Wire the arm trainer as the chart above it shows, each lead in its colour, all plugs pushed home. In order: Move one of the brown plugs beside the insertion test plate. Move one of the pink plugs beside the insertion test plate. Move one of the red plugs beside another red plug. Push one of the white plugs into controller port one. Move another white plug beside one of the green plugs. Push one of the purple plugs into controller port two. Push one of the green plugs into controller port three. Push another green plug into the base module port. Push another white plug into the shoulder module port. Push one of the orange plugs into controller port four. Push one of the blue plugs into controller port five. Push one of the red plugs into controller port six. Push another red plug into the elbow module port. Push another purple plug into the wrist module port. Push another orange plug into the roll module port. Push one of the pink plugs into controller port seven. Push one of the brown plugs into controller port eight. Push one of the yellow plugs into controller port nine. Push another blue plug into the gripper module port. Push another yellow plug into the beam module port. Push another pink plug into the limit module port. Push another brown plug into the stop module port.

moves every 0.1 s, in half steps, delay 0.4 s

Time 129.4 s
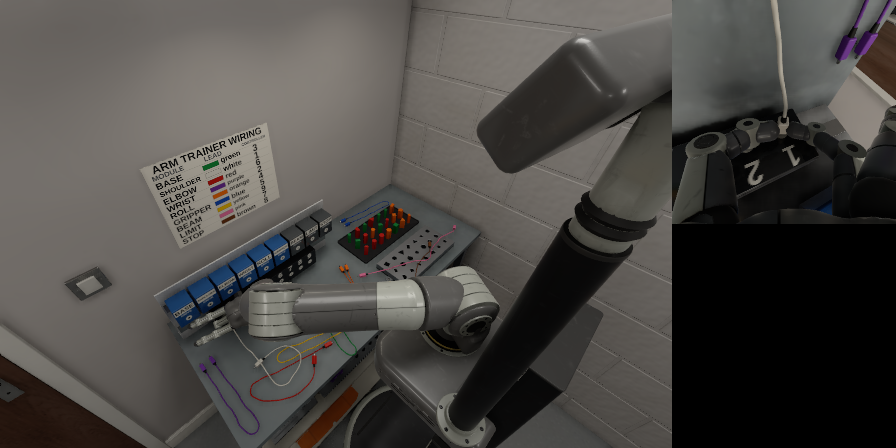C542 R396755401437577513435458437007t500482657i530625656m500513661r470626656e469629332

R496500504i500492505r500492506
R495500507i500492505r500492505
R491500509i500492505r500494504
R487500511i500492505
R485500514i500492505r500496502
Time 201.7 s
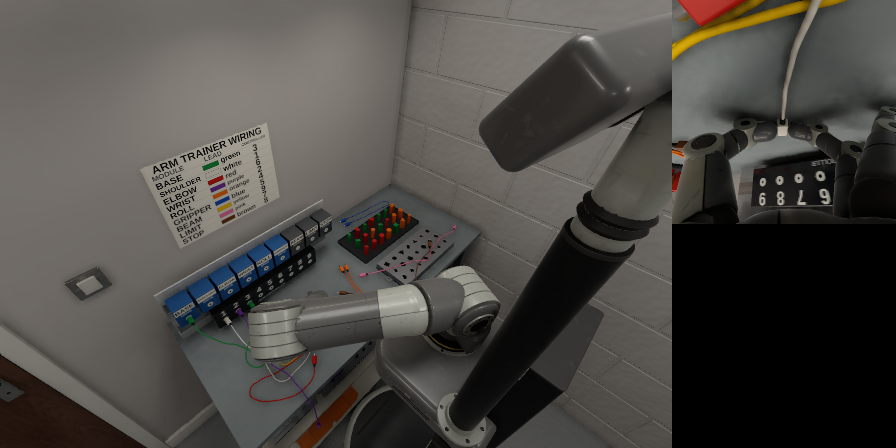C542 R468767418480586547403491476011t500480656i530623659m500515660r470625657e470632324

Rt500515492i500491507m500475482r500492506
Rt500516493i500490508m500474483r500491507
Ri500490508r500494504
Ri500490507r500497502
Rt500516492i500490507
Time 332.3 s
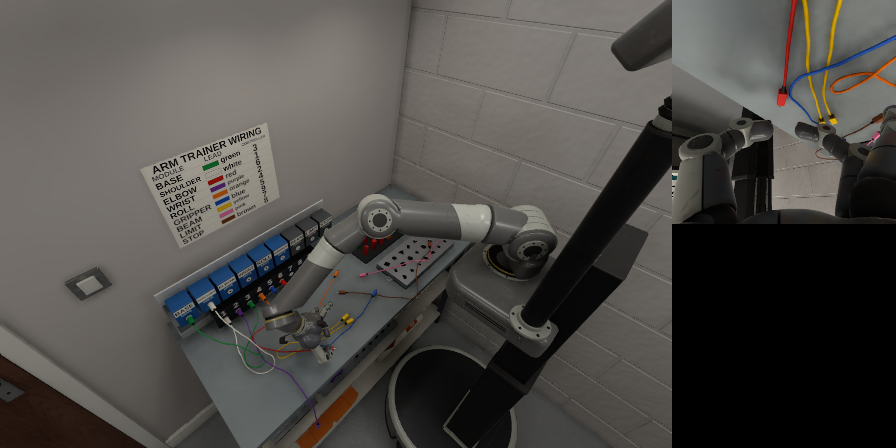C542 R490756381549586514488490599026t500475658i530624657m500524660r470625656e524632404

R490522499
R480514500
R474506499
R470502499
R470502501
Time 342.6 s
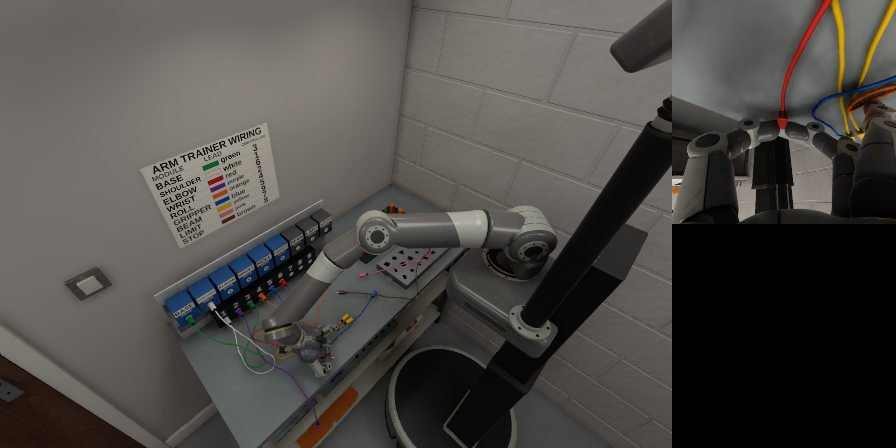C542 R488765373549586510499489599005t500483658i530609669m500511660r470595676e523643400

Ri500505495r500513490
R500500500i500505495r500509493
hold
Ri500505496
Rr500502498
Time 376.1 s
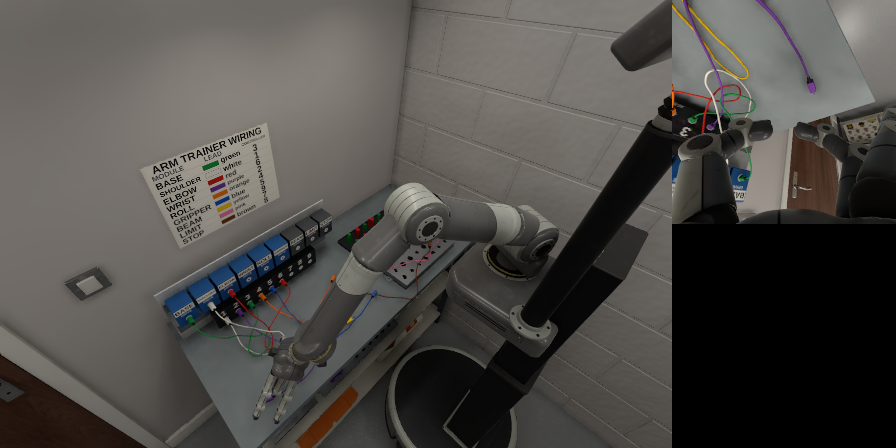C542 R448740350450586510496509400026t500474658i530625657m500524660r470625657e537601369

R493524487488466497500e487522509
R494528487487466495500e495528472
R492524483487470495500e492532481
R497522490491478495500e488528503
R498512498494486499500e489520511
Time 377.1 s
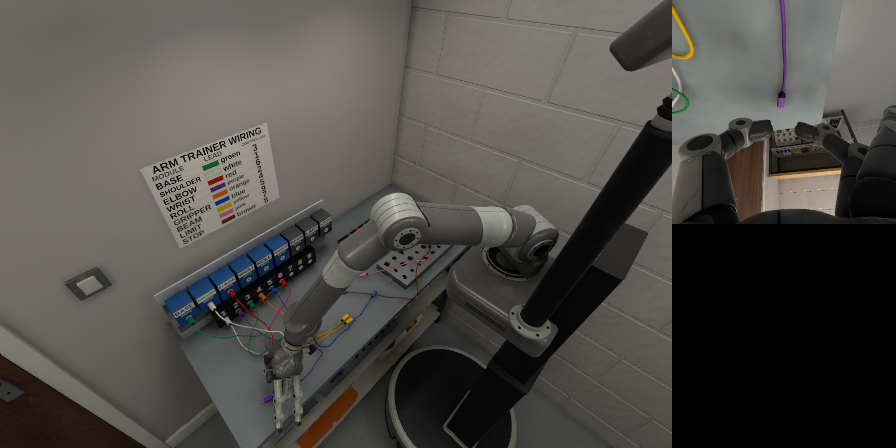C542 R446751343461586468549491414026t500474658i530625657m500524660r470625657e531612375

R491526491500506500500
R489542487500508500500
R485548488500510500500
R489550491500508500500
R493544493
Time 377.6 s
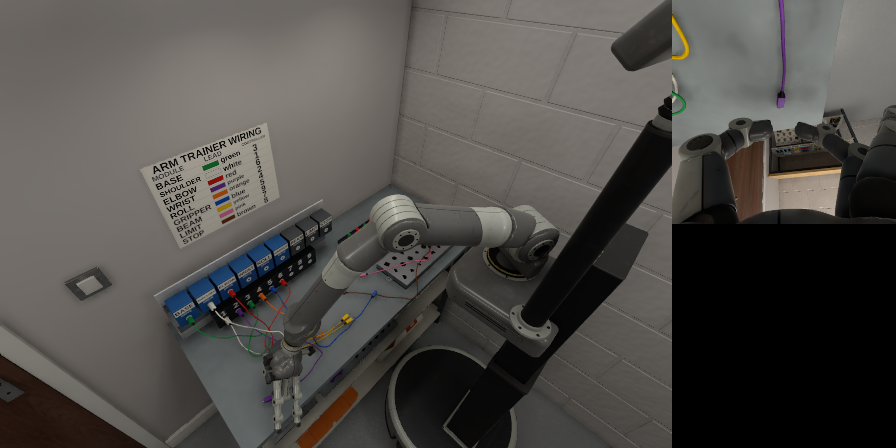C542 R445753342460586468548490413026t500474658i530625657m500524660r470625657e530613375

R498536496500502502500
R498526500
R500512500
R502510500
R502510500500500498500t500499502
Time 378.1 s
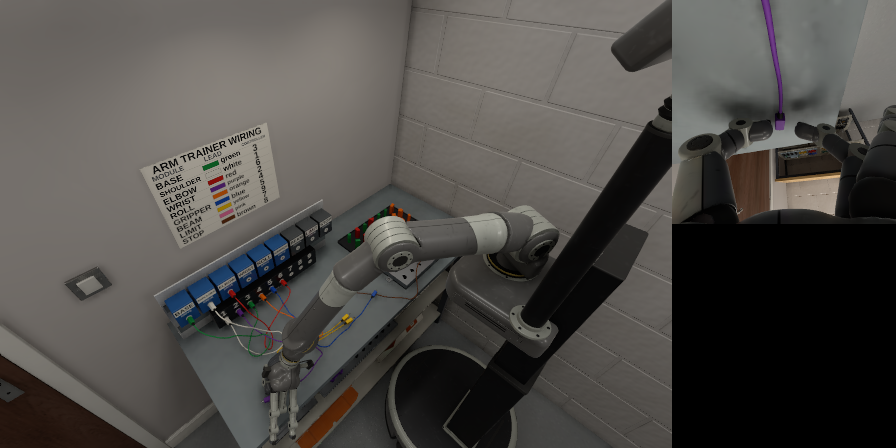C542 R442766340459586471543490410026t500474658i530625657m500524660r470625657e528626372

hold
Rt500498503
Rt500501503m500496500
R502512502t500503502m500495500
R502514502m500495500
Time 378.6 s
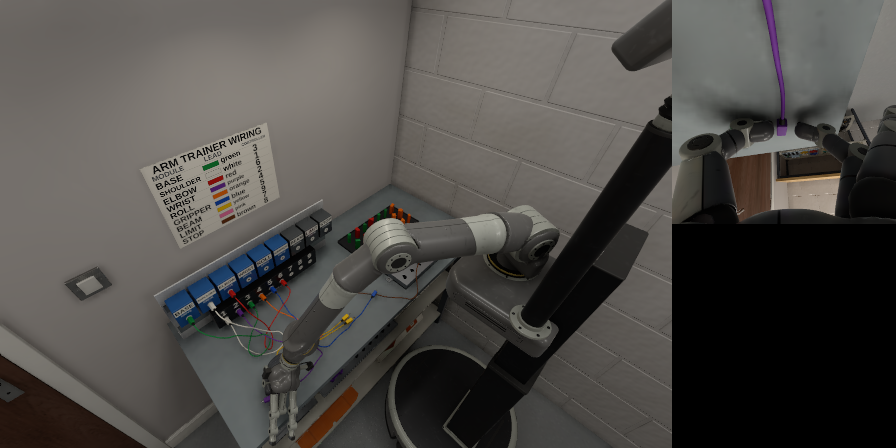C542 R442767340458586472543491410024t500476656i530625657m500524660r470625657e527628372

Rt500502502m500495500
Rt500501502m500495500
R506512497t500501502m500495500
Rt500502502m500495500
Rt500503502m500495500
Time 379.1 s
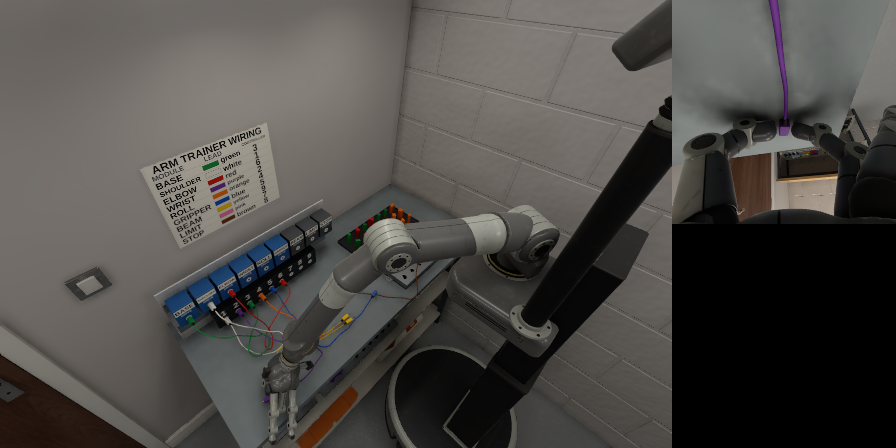C542 R441767341458586472542491410016t500479656i530625657m500519660r470625657e527628372

Rt500501500i500499501m500495497r500499501
Rt500507496i500496504m500484490r500494505
Rt500514492i500493506m500475482r500493506
Rt500515492i500491507m500474481r500493506
Rt500516492i500491507m500474482r500492506
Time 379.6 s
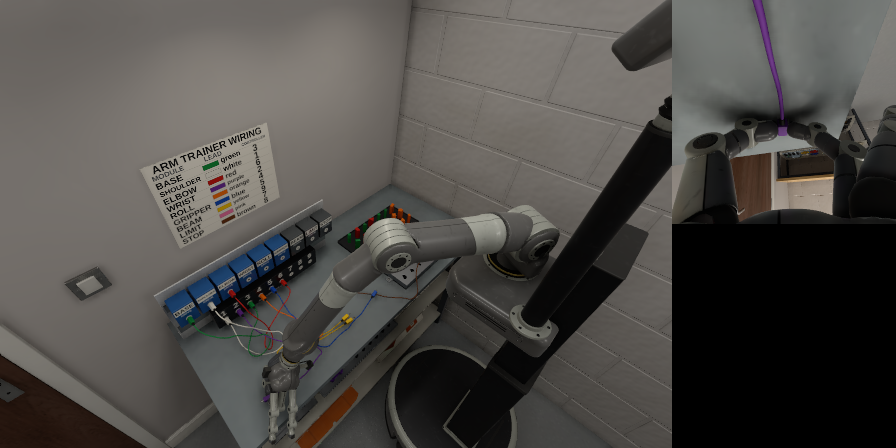C542 R441767341458586472543492410009t500481657i530625657m500514661r470625657e527628372

Ri500494505m500473482r500492506
Ri500497502r500492506
Rr500492505
Ri500498501r500492505
R504500498i500497502
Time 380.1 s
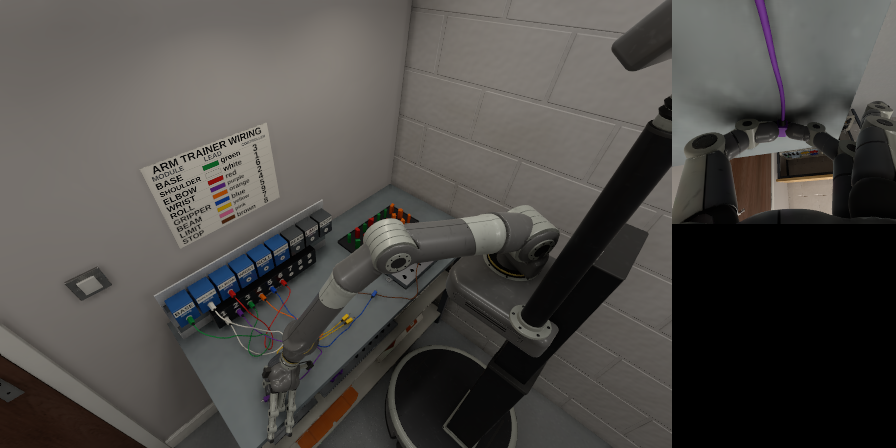C542 R441768341458586472543491410006t500482655i530610669m500512659r470615665e527628372

R504488498i500496502r500494503
R502470498
R502454500t500513494i500497502m500477485r500495502
R502452502t500510496i500493504m500482489r500493503
R500460500t500507498i500494503m500487493r500493503
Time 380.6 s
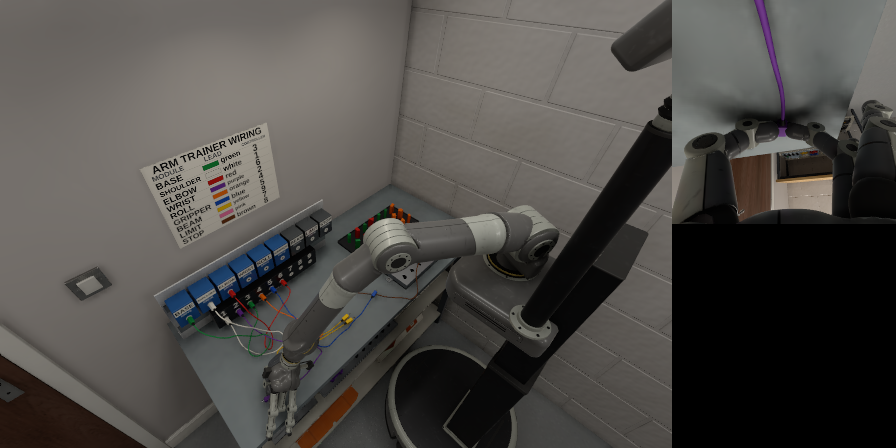C542 R442767340459586472543491410006t500482656i530607671m500512660r470604672e527628372

R500478500i500498501r500494502
Rt500507497i500499500r500498501
hold
hold
R496484504i500498500r500501499
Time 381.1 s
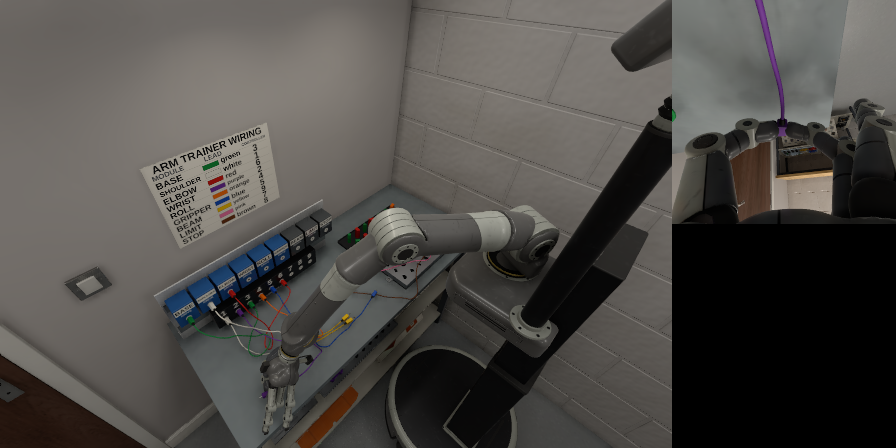C542 R442757340458586471543491410007t500481657i530598675m500512660r470594677e530619371

R491464509
R486438518498504498500t500508496i500497501m500486491
R485420526498510496500m500487492
R484408534495518494500m500486492r500501500
R488406540493526495500t500510495m500483490
R491408545492532497500t500512493m500480487
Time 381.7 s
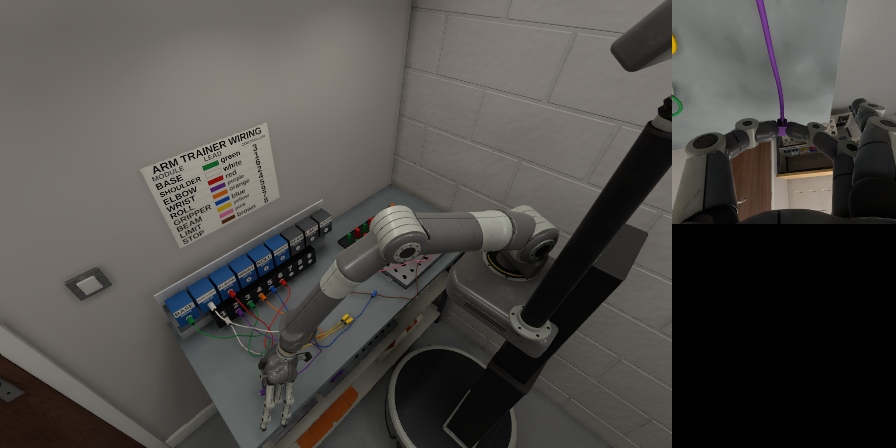C542 R441753341458586471543490410007t500481657i530596676m500512660r470593677e531616370

R497414547490536497500t500514492m500478485
R503424548490536499500t500515492m500475483
R505430548490534501500t500516491m500473481
R505438550488534503500
R504444554488536503500
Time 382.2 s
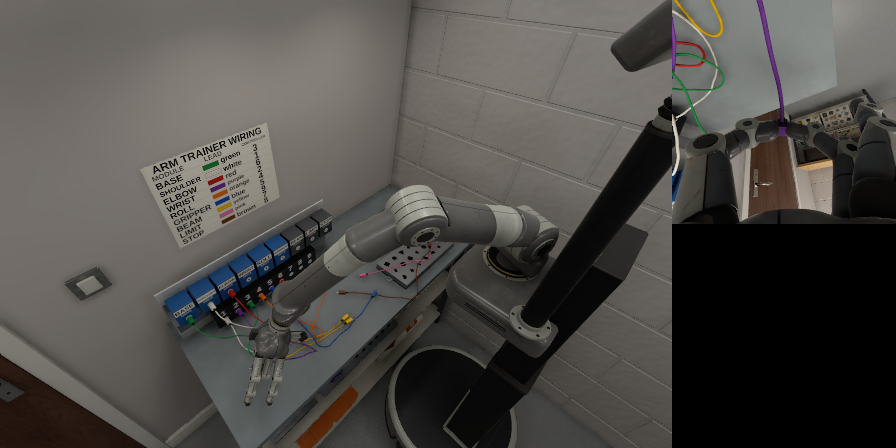C542 R437729351456586475524484404006t500482657i530594676m500512660r470595676e538600368

R502452558490534503500
R501462560490534505500
R495476567490534505500
R492488571490534505500
R488502574490534505500
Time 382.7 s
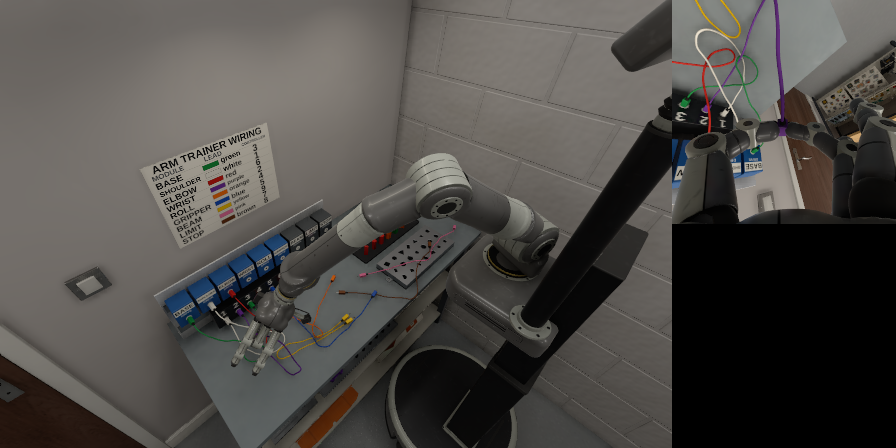C542 R438710365447583482491473404006t500482656i530594676m500512660r470595676e547585371

R484514572491534507500
R482522572491534507500
R480526573490534505500
R476530573490532505500
R474538575489532505500
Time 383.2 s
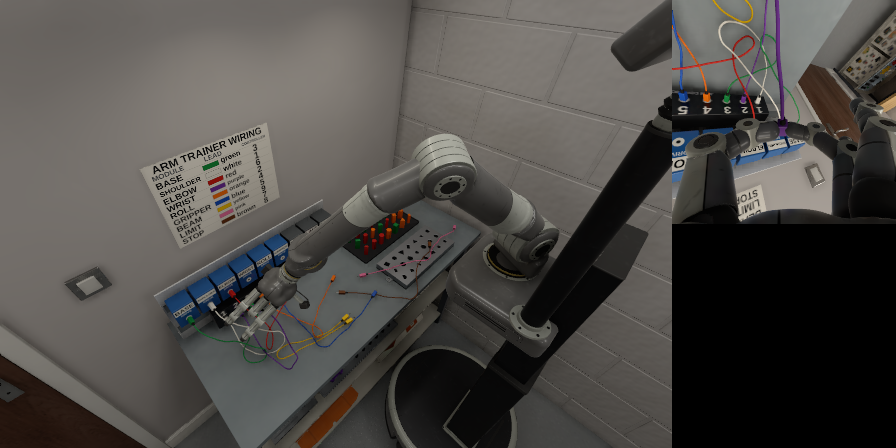C542 R436704384439579493463463415006t500482656i530594676m500512660r470595676e548581379

R472544572489526505500
R471544564490518503500
R477538549494510503500
R484528534e481534506
R492514515
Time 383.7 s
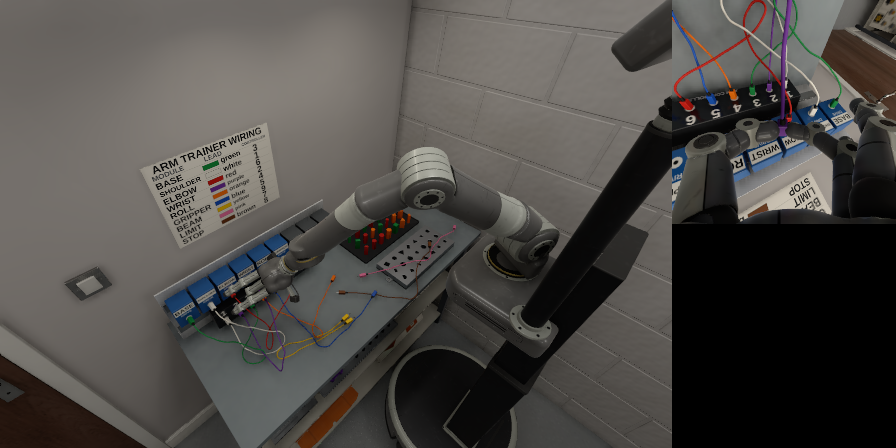C542 R430713404435576505440453435006t500482656i530594676m500512660r470595676e541589380

Rt500513493i500499501m500477485r500498501
Rt500510495i500495502m500482489r500494502
Rt500507497m500487493r500495502
Ri500498500r500499500
Ri500513494r500511495
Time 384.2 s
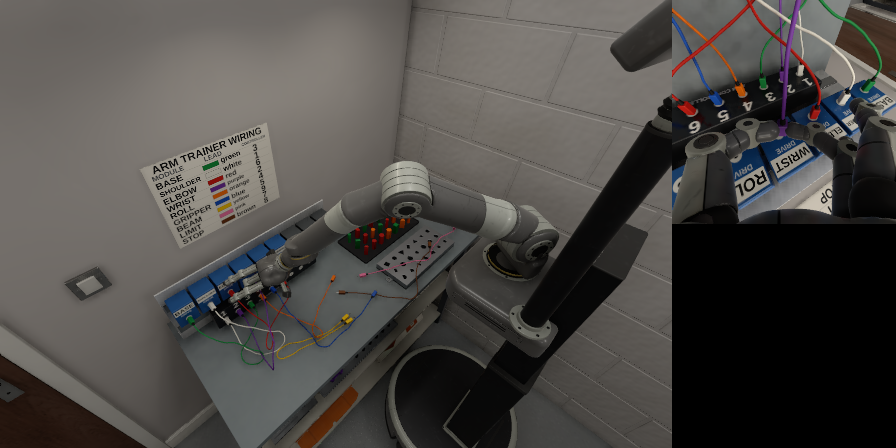C542 R425722416434575507436449443006t500482656i530594676m500512660r470595676e535599386

Ri500518491r500518491
Ri500517491r500517491
Ri500517489r500517490
Ri500516489r500516489
Ri500513490r500514489
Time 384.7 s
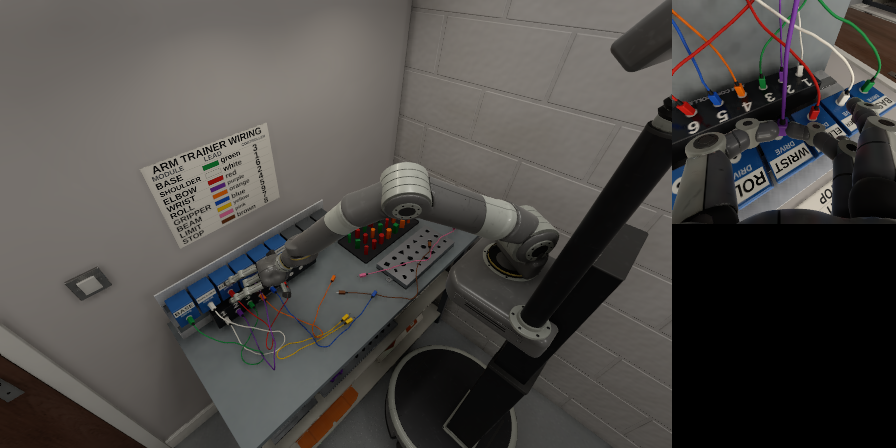C542 R424722416434575507436449443007t500482657i530593677m500512661r470593677e535599385

Ri500510492r500510491
hold
hold
hold
R493506511
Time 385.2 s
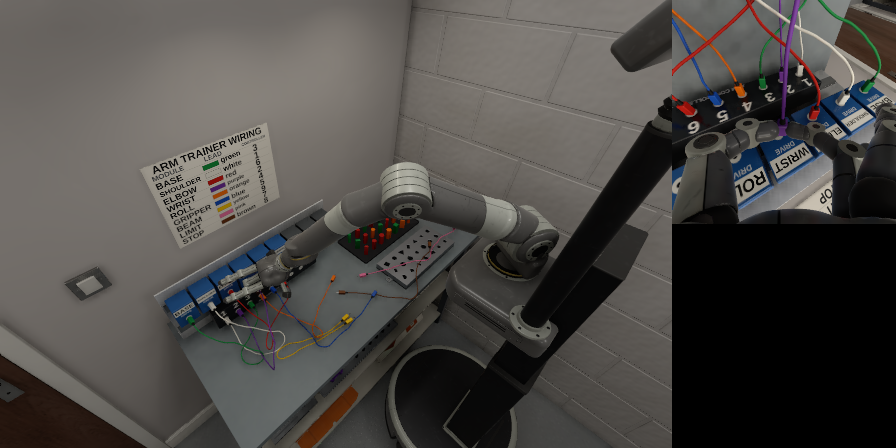C542 R425721416434575508436449443007t500482657i530621660m500512661r470620661e535599385

R484514520500496502500
R480516522
R480512520500496502500
R486506516
R489502513
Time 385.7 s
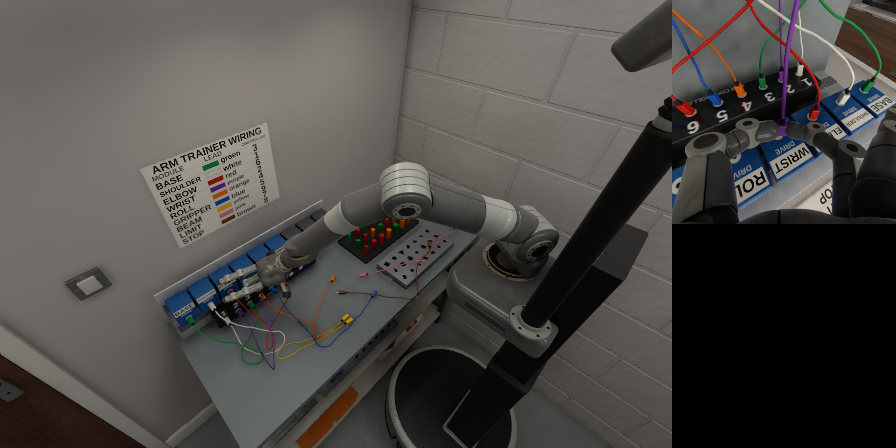C542 R424722417434575508436449443007t500482657i530627655m500512661r470626655e534600386

R493500509
hold
hold
hold
hold
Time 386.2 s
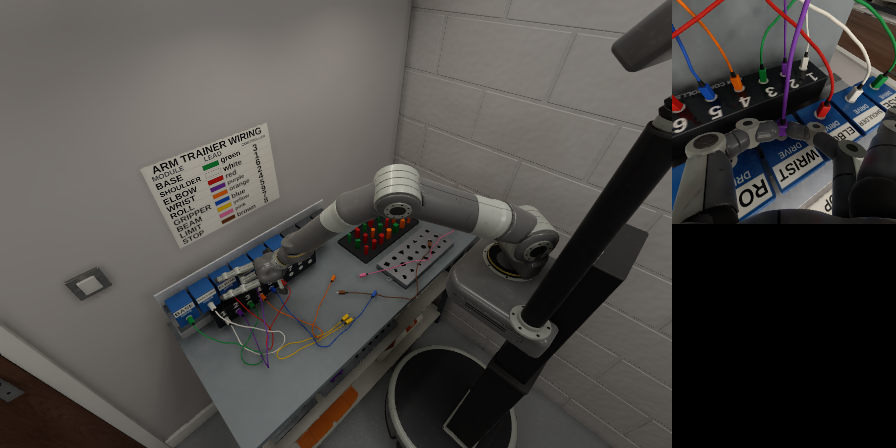C542 R420725421433574506438448441007t500482657i530627655m500512660r470626655e531604392

R496500504
Rt500501500i500498502m500496498r500499502
Rt500505498i500495504m500490494r500497503
Rt500510496i500492507m500482490r500493506
Rt500515493i500493506m500476484r500493506
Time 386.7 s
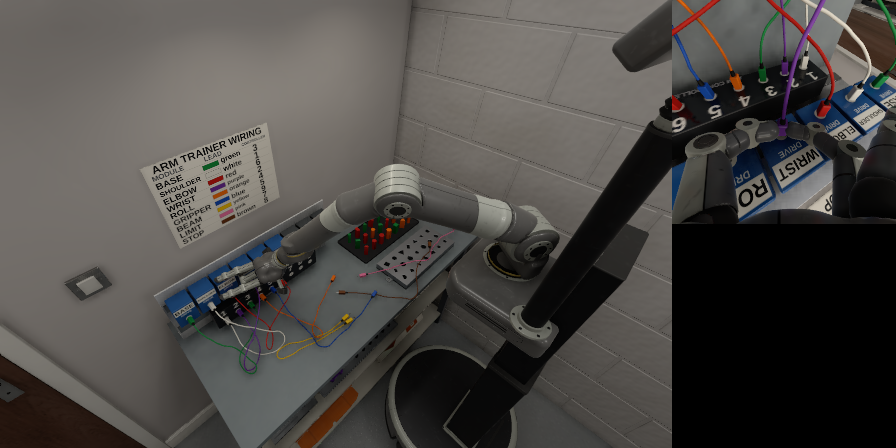C542 R419725421433574506438448441007t500482657i530627655m500512660r470626655e531604392

Rt500516491i500492506m500474482r500492506
Rt500518490i500492506m500472480r500492506
Ri500492506r500492506
R494500505i500492505r500492505
R493500507t500517490i500492505r500492505
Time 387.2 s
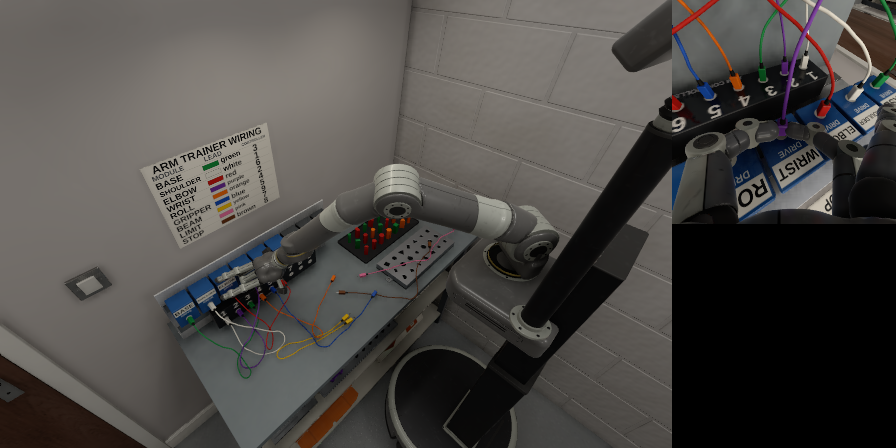C542 R419725421433574506438448441006t500482657i530619662m500512660r470620660e531604392

R491500511i500493504r500492505
R487500513i500493504r500492505
R486500516
R484502516i500495502r500492505
R485502514
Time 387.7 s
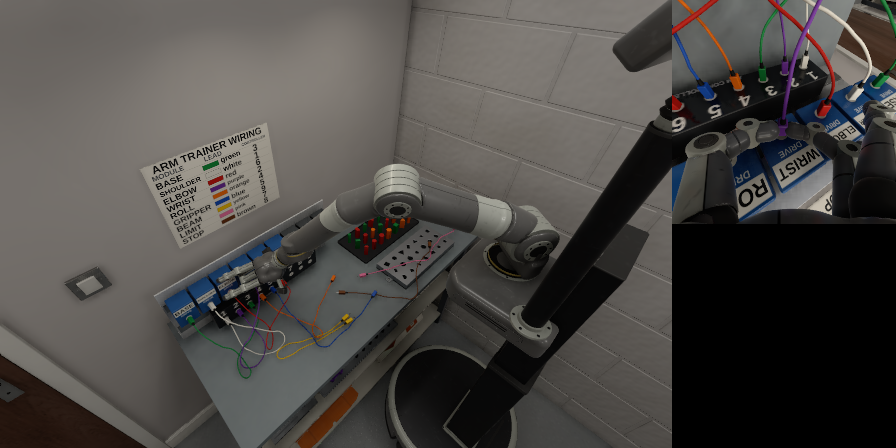C542 R419725422433574506438448441006t500482657i530607670m500512660r470612667e531605392

R483502514i500496501r500492505
Ri500496502m500472480
R485502514
R491502507
R496502504
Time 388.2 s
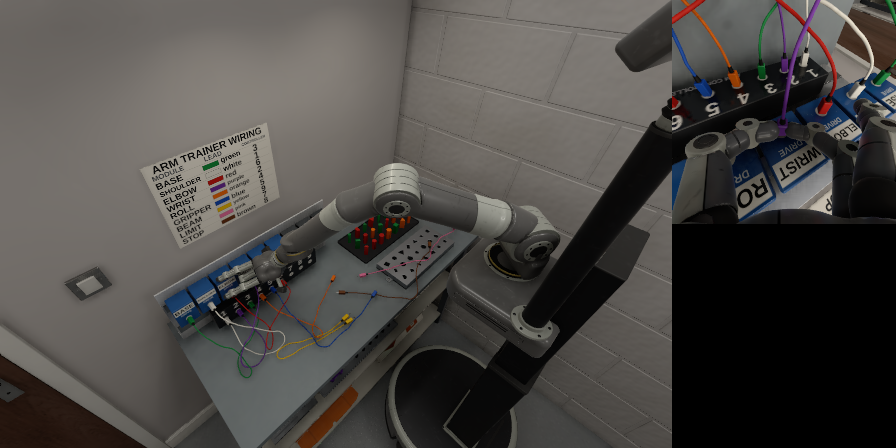C542 R418725423432573505439447441006t500482656i530598675m500511660r470611667e531605394

R496502504
R496502504
hold
hold
Rt500513493m500479487r500494503
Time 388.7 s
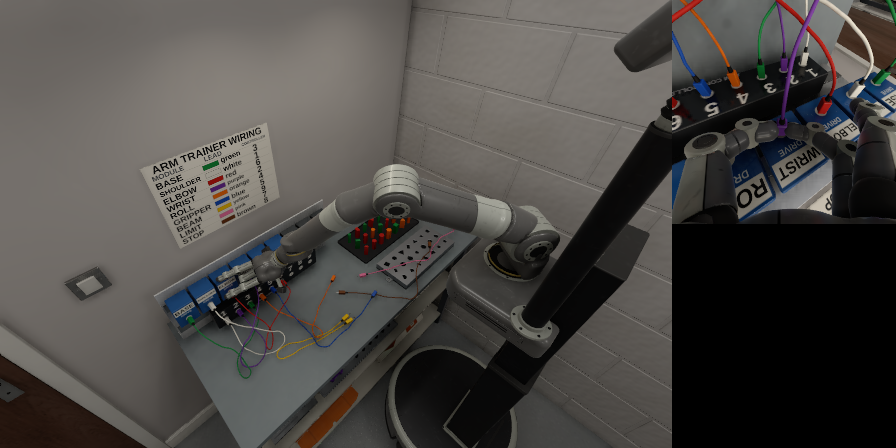C542 R418725423432573506439447441006t500481656i530594677m500511660r470610668e531605393

Rt500504498m500493497r500498501
Rt500499500m500501500r500500501
Rt500498500m500502500r500500501
Rt500497500m500503500r500499501
Rt500496500i500502499m500505500r500499500
Rt500491501i500516491m500512500r500503498
Rt500494501i500523487m500509500r500507495
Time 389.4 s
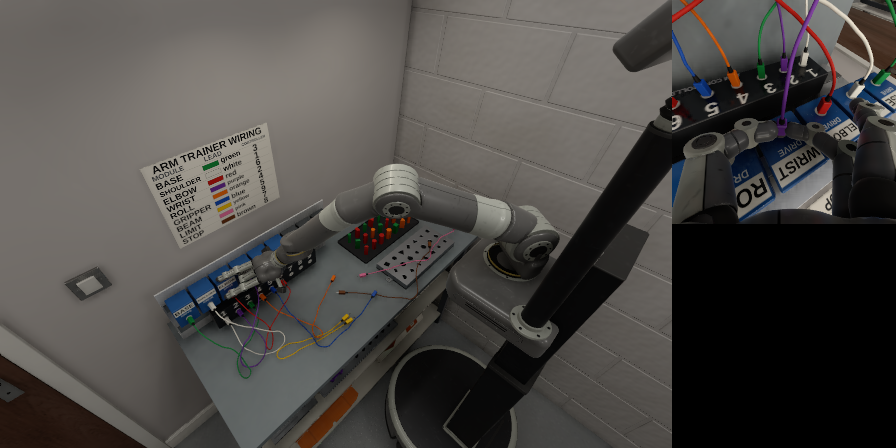C542 R418725423432573506439447441008t500480656i530594677m500512660r470611667e531605393

Rt500499501i500522486r500511491
Ri500514489m500501500
Ri500506495
Ri500503497
R504498500i500505496r500501499
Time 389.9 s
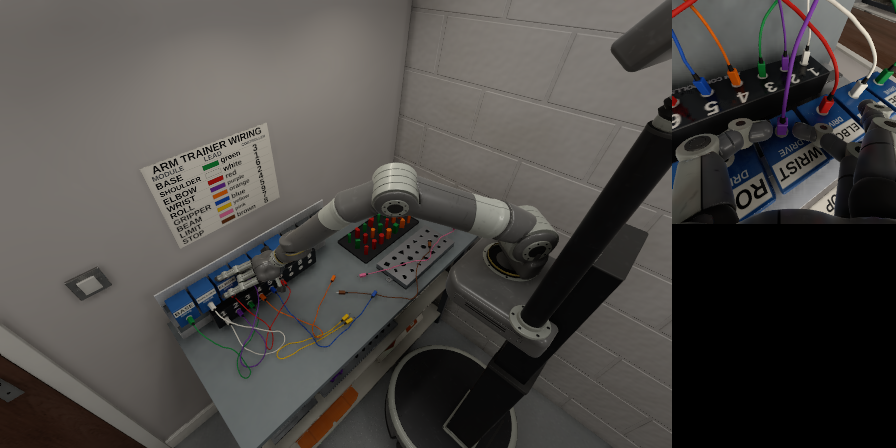C542 R418725423432573506438448441026t500473657i530608669m500522660r470616664e531605394

R511494493i500504496
R523486487i500504497
R534476484
R543468487
R556468498502504498500e528456463
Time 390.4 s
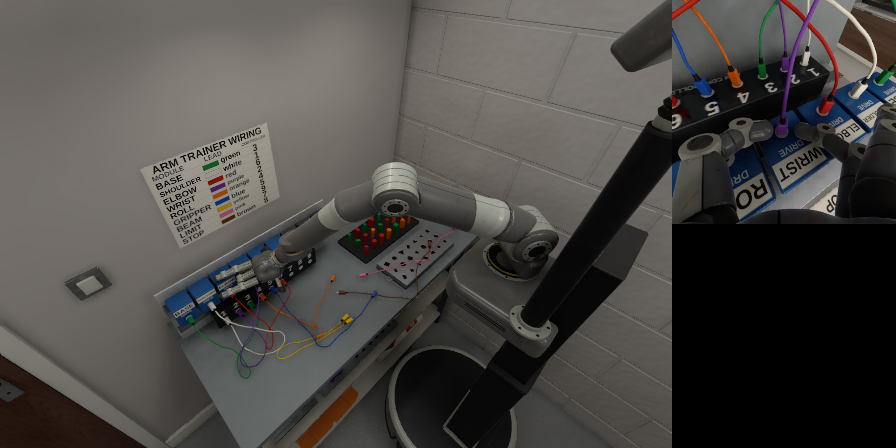C542 R418725423433574506438448441026t500474658i530621660m500523660r470624657e531605394

R568476511504506496500e528458463
R573504526507510491500e518478466
R575532540509514489500
R576542548509516487500
R578536548509518487500
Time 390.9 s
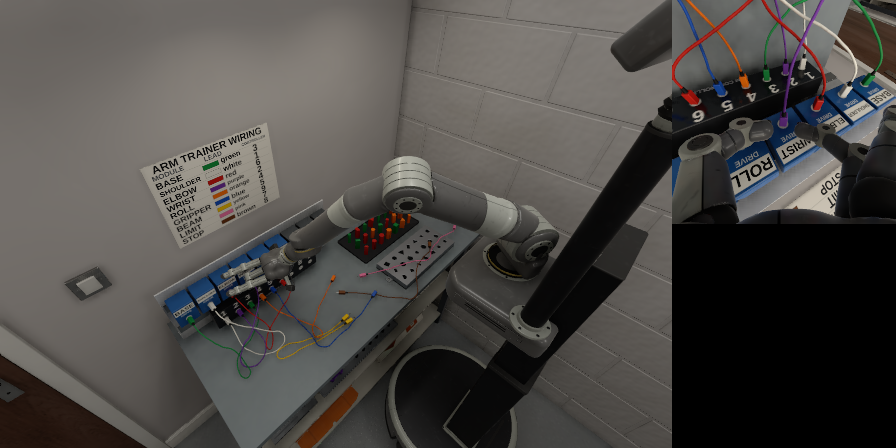C542 R428718420433574507437448442025t500474658i530625657m500523660r470624657e536596386

R580530548511518487500
R580528548510520485500
R580526548510520483500
R580526550510520483500
R580528548508520483500
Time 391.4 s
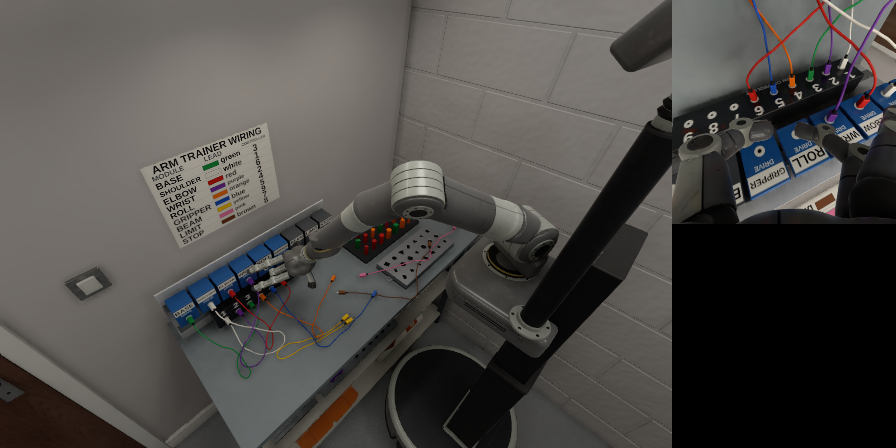C542 R449724431442579520426459447025t500474658i530625657m500523660r470624657e539594378

R577534546506520483500
R571546544506520483500
R565556541506518485500
R556562532504514485500
R545562525503512488500
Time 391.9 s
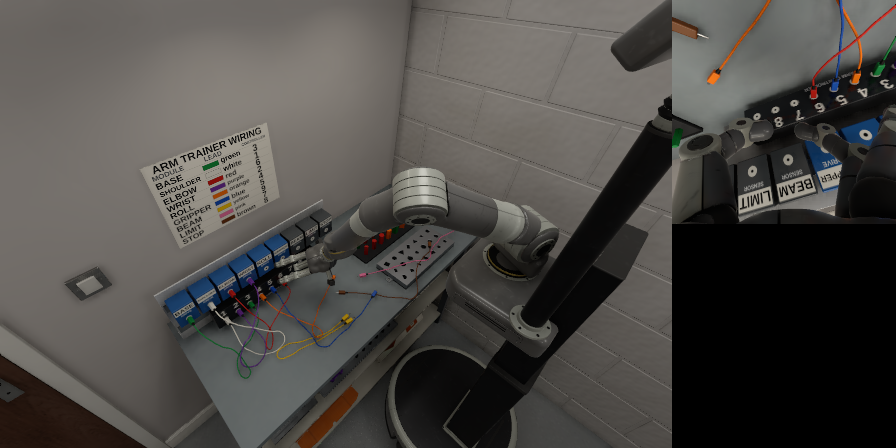C542 R472732444459584536412474459025t500474658i530625657m500523660r470624657e539595375

R530550519503510492500
R517532510502506496500
R506514503
hold
hold
